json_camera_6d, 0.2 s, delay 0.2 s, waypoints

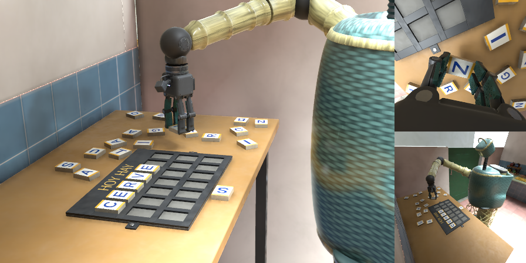R -51 -22 1492, 3 95 32, -58 -24 78, 54. Base. Camera 508, -3 -95 -31
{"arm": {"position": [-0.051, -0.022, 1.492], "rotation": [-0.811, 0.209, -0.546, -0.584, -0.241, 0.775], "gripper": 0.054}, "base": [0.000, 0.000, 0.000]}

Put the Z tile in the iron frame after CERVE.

{"arm": {"position": [-0.094, 0.016, 1.398], "rotation": [-0.461, 0.289, -0.839, -0.887, -0.126, 0.444], "gripper": 0.048}, "base": [0.000, 0.000, 0.000]}
